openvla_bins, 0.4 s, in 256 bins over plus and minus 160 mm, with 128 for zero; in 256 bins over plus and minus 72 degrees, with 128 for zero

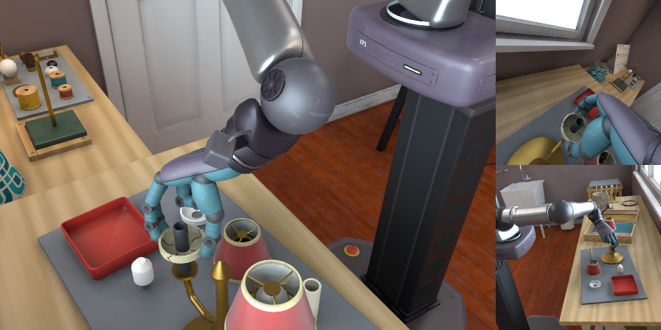R -82 90 605, -13 91 40, -87 -29 39, 54, tips 15 10 124, 24 79 125, 7 79 125, -10 40 62, -21 39 55. Base. Camera 608, 0 -80 -60

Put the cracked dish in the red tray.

117 89 112 128 127 127 102 128 128 128 128 128 128 128 128 128 128 128 127 128 129 127 128 128 128
